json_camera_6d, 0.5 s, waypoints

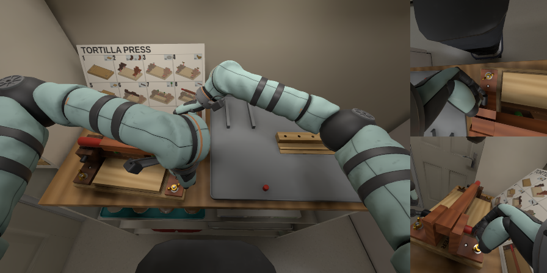R -68 -9 496, -15 89 44, -96 -23 14, 0, tips 18 37 67, 14 41 105, 5 37 63. L -79 86 424, -46 -3 89, -51 -81 -29, 0, tips 17 -37 68, 14 -44 106, 5 -37 62. Base. Camera 504, 0 -61 -79
{"right": {"position": [-0.068, -0.009, 0.496], "rotation": [-0.224, 0.400, -0.889, -0.964, -0.228, 0.140], "gripper": 0.000, "thumb": [0.018, 0.037, 0.067], "index": [0.014, 0.041, 0.105], "middle": [0.005, 0.037, 0.063]}, "left": {"position": [-0.079, 0.086, 0.424], "rotation": [-0.729, 0.582, -0.360, -0.506, -0.813, -0.290], "gripper": 0.000, "thumb": [0.017, -0.037, 0.068], "index": [0.014, -0.044, 0.106], "middle": [0.005, -0.037, 0.062]}, "base": [0.000, 0.000, 0.000]}

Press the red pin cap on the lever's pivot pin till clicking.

{"right": {"position": [-0.071, -0.002, 0.493], "rotation": [-0.216, 0.396, -0.893, -0.965, -0.222, 0.136], "gripper": 0.000, "thumb": [0.017, 0.037, 0.067], "index": [0.014, 0.041, 0.106], "middle": [0.005, 0.036, 0.063]}, "left": {"position": [-0.079, 0.081, 0.428], "rotation": [-0.729, 0.587, -0.353, -0.506, -0.809, -0.298], "gripper": 0.000, "thumb": [0.017, -0.037, 0.068], "index": [0.014, -0.038, 0.104], "middle": [0.005, -0.037, 0.062]}, "base": [0.000, 0.000, 0.000]}
